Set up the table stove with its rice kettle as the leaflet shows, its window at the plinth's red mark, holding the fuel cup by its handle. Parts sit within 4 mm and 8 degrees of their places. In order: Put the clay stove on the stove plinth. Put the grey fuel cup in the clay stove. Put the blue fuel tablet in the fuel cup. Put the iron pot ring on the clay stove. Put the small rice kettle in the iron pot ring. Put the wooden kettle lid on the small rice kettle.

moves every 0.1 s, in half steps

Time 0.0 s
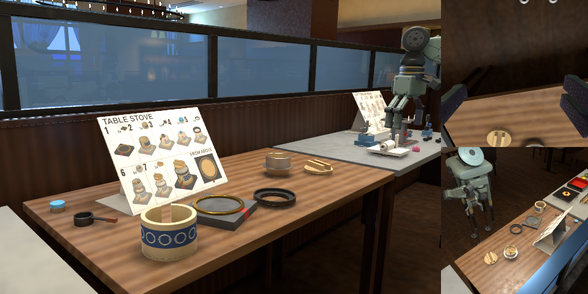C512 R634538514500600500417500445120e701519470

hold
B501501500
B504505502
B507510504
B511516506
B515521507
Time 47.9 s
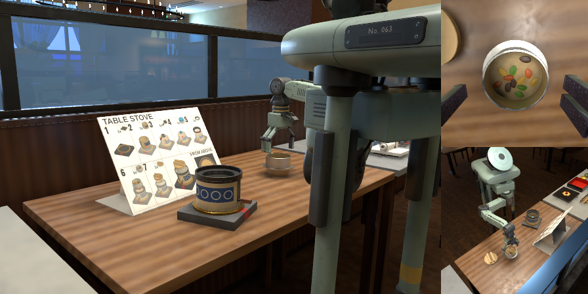C512 R555574593500600500418500443120e611528524

R500508500
R499520498
R499534498
R498540501
R498536501
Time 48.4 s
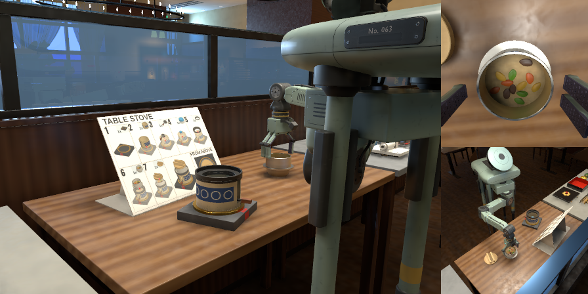C512 R555580593500600500418500443120e612532524

R500524500
hold
hold
hold
R500500500500500500465
hold
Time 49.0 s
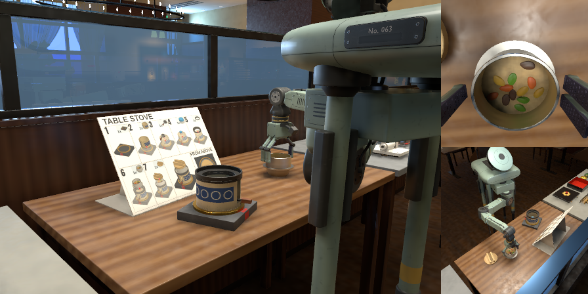C512 R555583593500600500418500443120e613534524

hold
hold
hold
hold
hold
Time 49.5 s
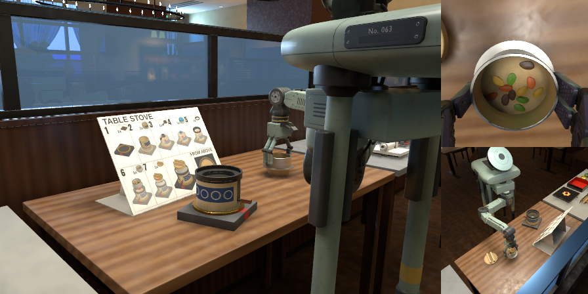C512 R555583593500600500418500443096e613534524

hold
hold
hold
hold
hold
R500486500e497486499
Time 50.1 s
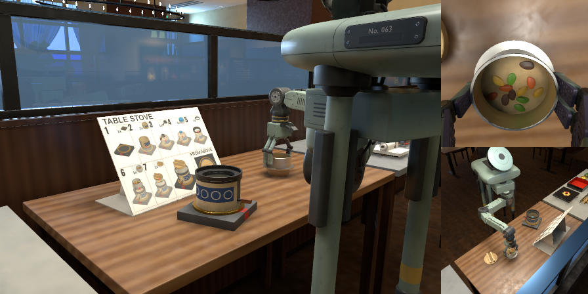C512 R555583593500600500418500443096e613534524

R496472497
R487454480
R476444460
R464444438e508468485
R454450418e510466481
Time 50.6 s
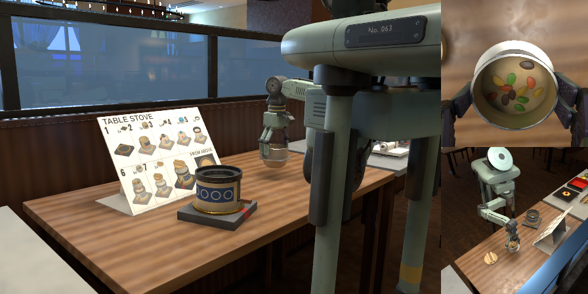C512 R549571582500600500418500443096e613527522

R449456409e508468482
R445458407e503468485
R444462405e497472490
R444462405e495472491
R445462407e489468492
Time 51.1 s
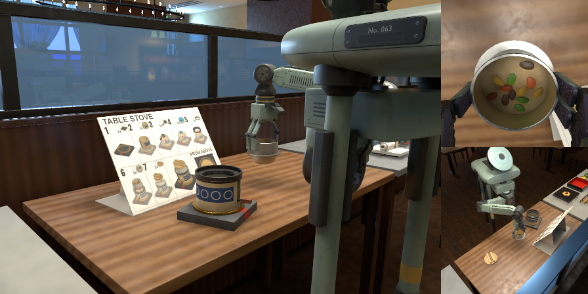C512 R535561558500600501418501443096e614519518

R444462405e485464492
R444462405e479464495
R444462405e476464497
R445462407e470480512
R444462405e461490521
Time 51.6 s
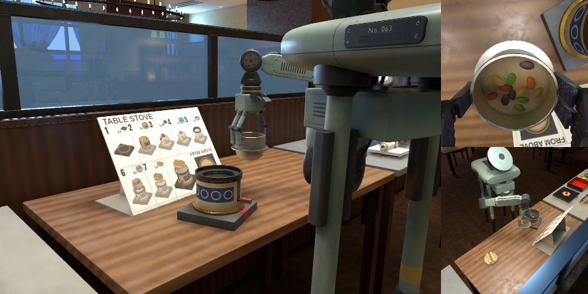C512 R520552532500600501418500443096e608511517

R444462405e454486520
R444462405e444492526
R444462405e436488525
R444466408e427492528
R443474403e422486524
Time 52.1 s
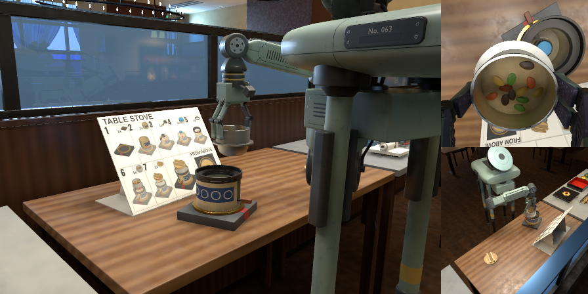C512 R507544510500600501418501443096e593507524

R444488405e416494525
R456512422e432500521
R468534445e446518522
R481538469e465530523
R493528490e481532519
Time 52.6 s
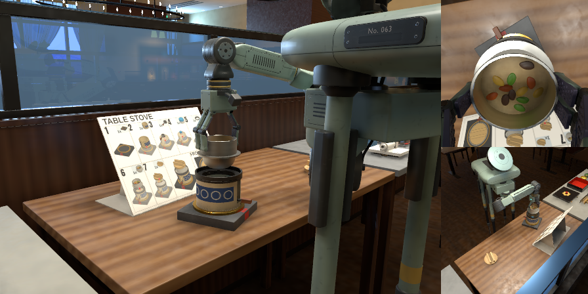C512 R497549492500600500418500443096e576509529

R499514498
hold
hold
hold
hold
R500510500
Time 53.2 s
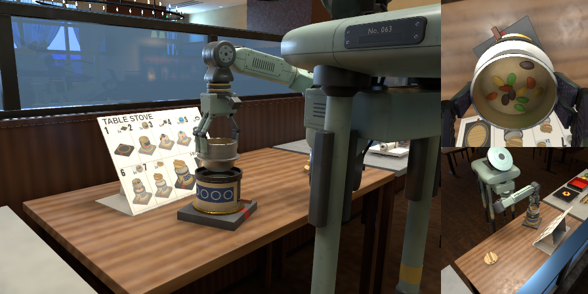C512 R497550492500600500418500443096e576511531

R500526500
R500540500
R500544500
R501536497
R502524499
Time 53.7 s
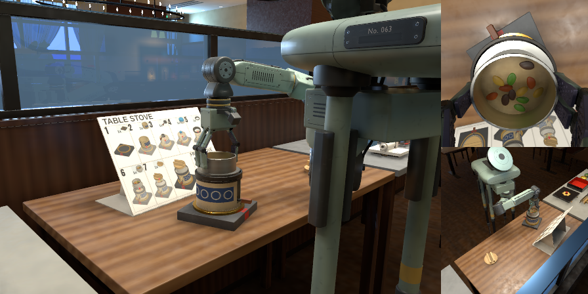C512 R497560492500600500418500443096e576516533

R500516500
R500512500
R500506500
hold
hold
R500498500
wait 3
R500500500500500500520
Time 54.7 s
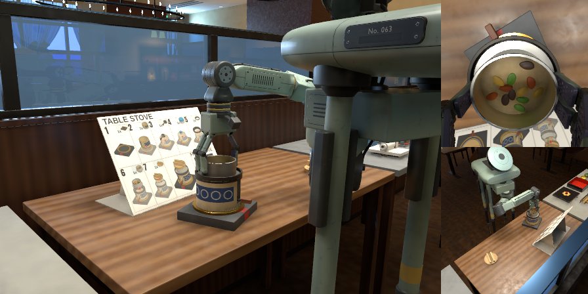C512 R497563492500600500418500443096e576517533

hold
hold
hold
hold
hold
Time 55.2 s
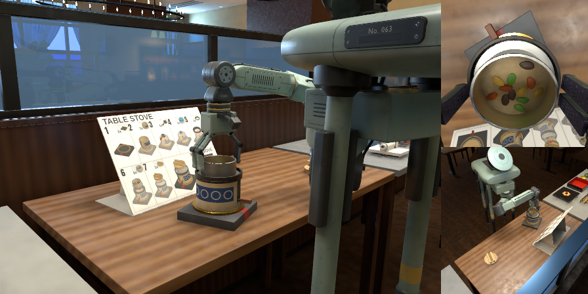C512 R497563492500600500418500443116e576517533

hold
hold
R500488500
R500472500
R505448504
R512434514500500500460
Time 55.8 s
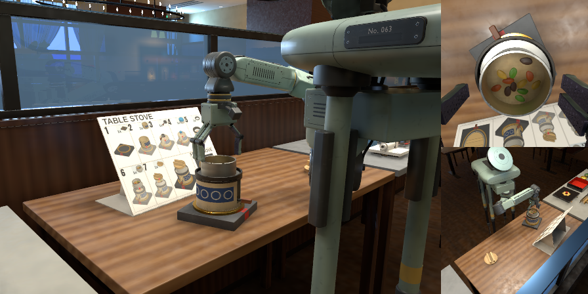C512 R497555493500600500418500443116e576515532

R532442535500500500460
R554460557500502500460
R567486573499502498460e581526490
R573504581499504498460e599516474
R574516583502504499465e607502458
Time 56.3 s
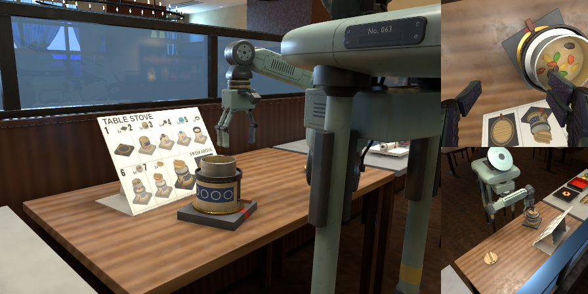C512 R513549509499600499417499444085e593518529

R576520582502504499500e598504454
R575522580502504499500e586506454
R573522581502506499500e576510455
R574522583502506499500e568500450
R576522582500506500500e558498451
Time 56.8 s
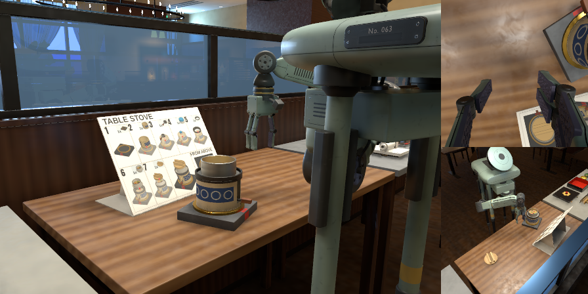C512 R533555531499600500415499448064e616520516

R575522580e546512464
R572522579502504499500e538510468
R573522581502506499500e532500467
R573522581502506499500e525504475
R574522583502506499500e520518487
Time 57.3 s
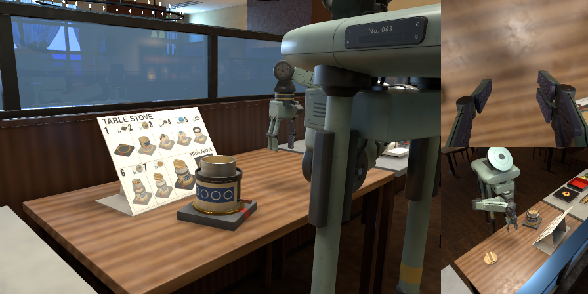C512 R552560553499600499412499452064e627522508

R573522581e513522495
R573522581502504499500e511522499
R573522581502506499500e504502495
R571522582502506499500e498486496
R573522581504506498500e496496502
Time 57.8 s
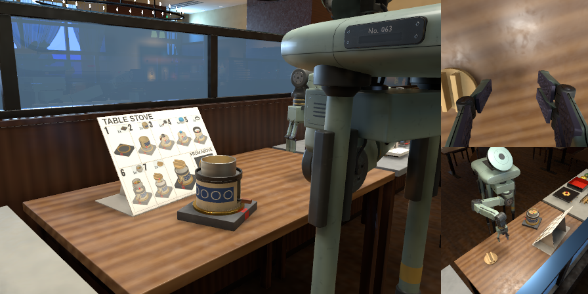C512 R572566574499600499410499456064e629525506

R571522582504504498500e491510514
R570524580502504499500e487520523
R570524580502504499500e483518527
R567528578e479516529
R561532572502502499500e476518531
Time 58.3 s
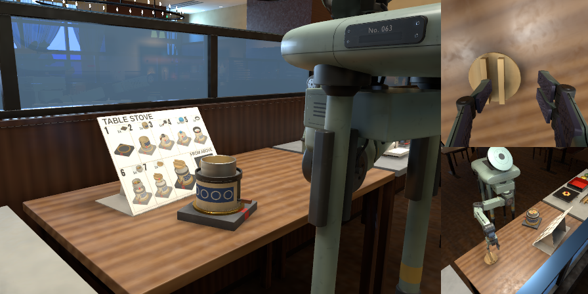C512 R591573595499600499409499459064e625529512

R546534557e479520525
R530530538
R512522518
R502514508
hold
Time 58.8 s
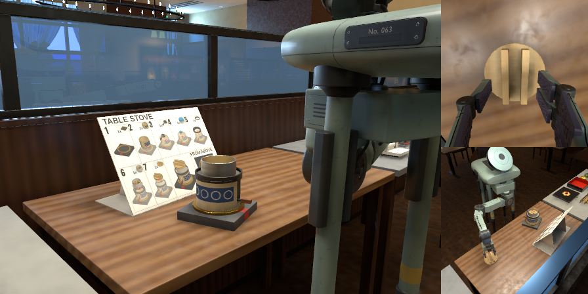C512 R597579602500600499409499459064e622533516

hold
hold
hold
hold
R500508500
R500518500
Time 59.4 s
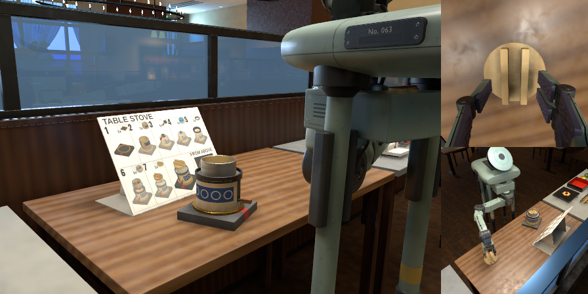C512 R597580602500600500409500459064e622533516

R500532500
R499540498
R499534498
R500522500
hold
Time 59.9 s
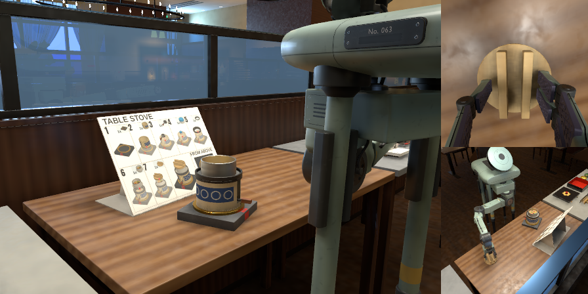C512 R597588602500600500409500459064e623538516

R500504500
R500500500500500500468
hold
hold
hold
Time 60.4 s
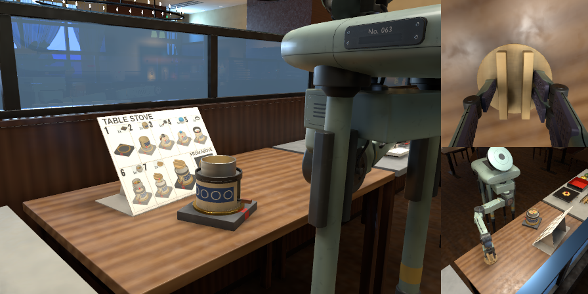C512 R597588602500600500409500460049e623538516

hold
hold
hold
hold
hold
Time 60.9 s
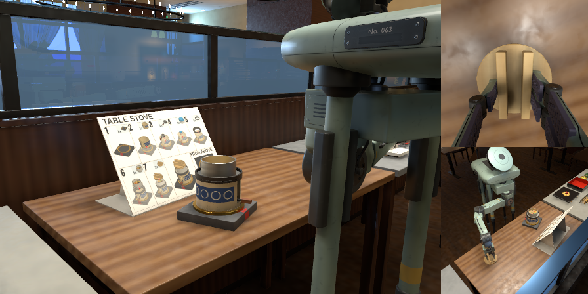C512 R597588602500600500409500459043e623538516

hold
R500488500
R497472499e496478497
R486448487
R473434471500502500500
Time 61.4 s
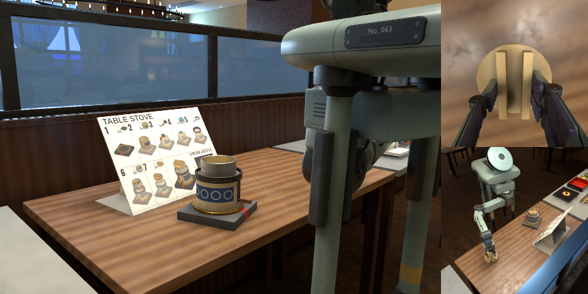C512 R595580600500600500409500460043e623534516

R456438451500506500500
R442446434500510500500e520466469
R431456423500514500500e518466470
R429462423498516501500e514470472
R428470421496518502500e507474480
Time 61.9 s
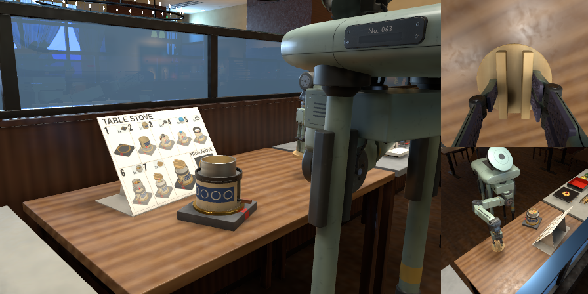C512 R579568582500600501405501470043e627526508

R427470419496520502500e506474481
R428470421498522501500e502472483
R428470421498522501500e497468486
R425470420498522501500e493466488
R428470421498522501500e490464490
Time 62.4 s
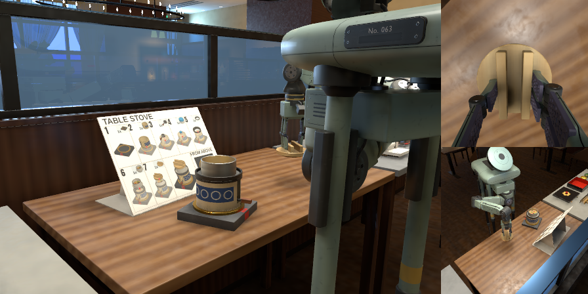C512 R562561563501600501401501487043e628517504

R425470420498522501500e488480502
R427470419498522501500e484492513
R425472420496522502500e481488515
R426470422496522502500e474492523
R425470420498522501500e469488526
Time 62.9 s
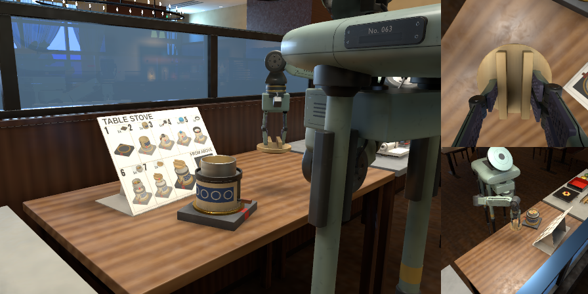C512 R541552540500600500400500509043e623513506

R428472421498520501500e462492532
R425470420498522501500e455478526
R426470422498522501500e449476528
R425468420498522501500e441478534
R427470419498520501500e432492546
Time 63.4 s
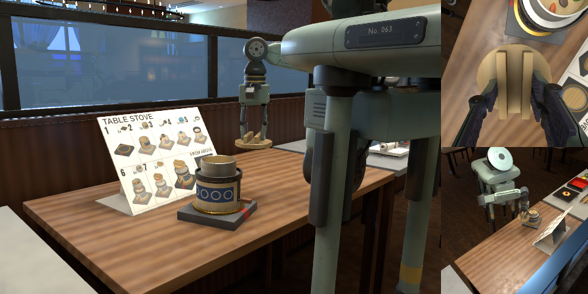C512 R521544519500600500404500529043e610507514

R427472419498520501500e420498550
R428474421500518500500e413494545
R426476422498516501500e407488534
R426484422498512501500e402490533
R435502430498508501500e412498527
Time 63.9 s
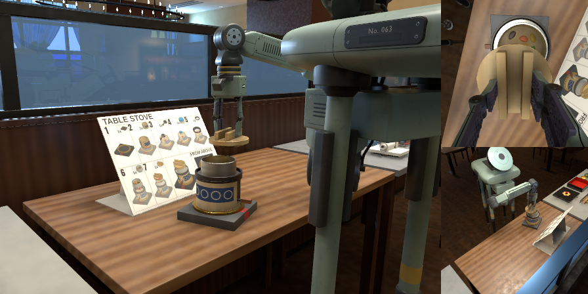C512 R502539498501600500409501542043e586504524

R450518445501504502500e426512526
R471526468e455522522
R489526488
R499516498498500501500
hold
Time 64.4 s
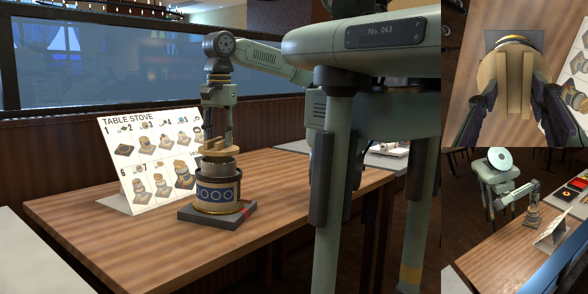C512 R497544492500600500410500543043e576507528

hold
hold
R500508500
R500516500
R500518500
R500516500
